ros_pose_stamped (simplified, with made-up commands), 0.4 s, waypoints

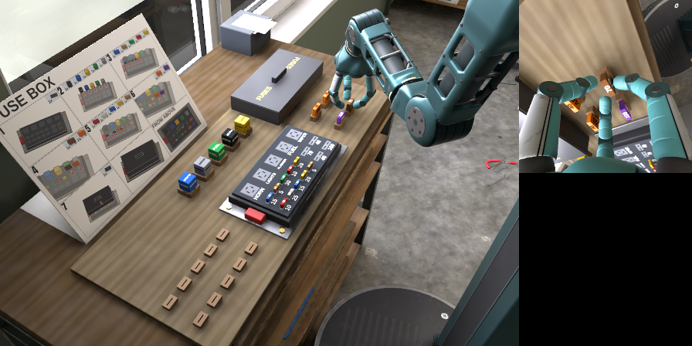R 319 -329 50, 0 0 -100, -35 94 0, 27, tips 0 -21 152, 19 11 152, -19 11 152. Base. Camera 192 638 756, 25 -66 -71, -94 -35 -1
pose: {position: {x: 0.3187, y: -0.3294, z: 0.0496}, orientation: {x: -0.176, y: 0.984, z: 0.000, w: 0.002}}
gripper: {position: 0.0265}
thumb: {thumb_x: 0.0000, thumb_y: -0.0215, thumb_z: 0.1521}
index: {index_x: 0.0186, index_y: 0.0108, index_z: 0.1524}
middle: {middle_x: -0.0188, middle_y: 0.0108, middle_z: 0.1522}
base: {forward: 0.0000, left: 0.0000, turn_left: 0.000}

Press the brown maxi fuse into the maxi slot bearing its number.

pose: {position: {x: 0.3181, y: -0.3308, z: 0.0496}, orientation: {x: -0.176, y: 0.984, z: 0.000, w: 0.002}}
gripper: {position: 0.0161}
thumb: {thumb_x: 0.0000, thumb_y: -0.0158, thumb_z: 0.1521}
index: {index_x: 0.0133, index_y: 0.0080, index_z: 0.1524}
middle: {middle_x: -0.0134, middle_y: 0.0081, middle_z: 0.1523}
base: {forward: -0.0002, left: 0.0000, turn_left: 0.000}
